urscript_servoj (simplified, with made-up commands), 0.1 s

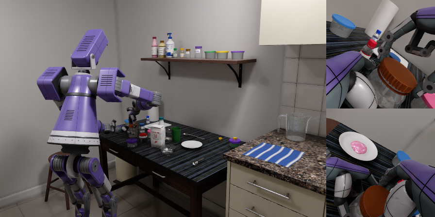R joints 83 39 -84 85 62 -40 12, 560 -107 96, 0 -1 -100, 77 63 0, 58, tips 14 10 124, 24 83 125, 6 83 125, -10 41 57. L joints 49 7 -54 55 -17 3 121, 558 -108 38, 15 -91 -39, -99 -17 0, 62, tips 15 -10 124, 24 -86 125, 6 -88 125, -10 -43 56. Torso joints 473. Base. Camera -1360 -812 710, 95 22 -23, 22 -97 -2
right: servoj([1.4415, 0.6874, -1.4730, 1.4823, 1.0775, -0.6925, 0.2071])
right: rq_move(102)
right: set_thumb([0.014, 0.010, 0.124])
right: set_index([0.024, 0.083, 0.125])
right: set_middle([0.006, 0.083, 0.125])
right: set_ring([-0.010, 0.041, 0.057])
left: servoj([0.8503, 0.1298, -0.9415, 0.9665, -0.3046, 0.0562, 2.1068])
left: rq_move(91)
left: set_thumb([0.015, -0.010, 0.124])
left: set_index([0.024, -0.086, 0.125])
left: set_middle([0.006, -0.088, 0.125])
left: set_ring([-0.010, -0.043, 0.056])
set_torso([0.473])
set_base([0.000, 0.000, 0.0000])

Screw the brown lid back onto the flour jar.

right: servoj([1.3615, 0.6599, -1.3917, 1.5848, 0.6645, -0.9052, 0.8046])
right: rq_move(141)
right: set_thumb([0.018, 0.049, 0.115])
right: set_index([0.022, 0.061, 0.122])
right: set_middle([0.006, 0.064, 0.121])
left: servoj([0.8487, 0.1293, -0.9388, 0.9674, -0.3053, 0.0545, 2.1057])
left: rq_move(129)
left: set_thumb([0.018, -0.053, 0.113])
left: set_index([0.022, -0.060, 0.122])
left: set_middle([0.006, -0.064, 0.120])
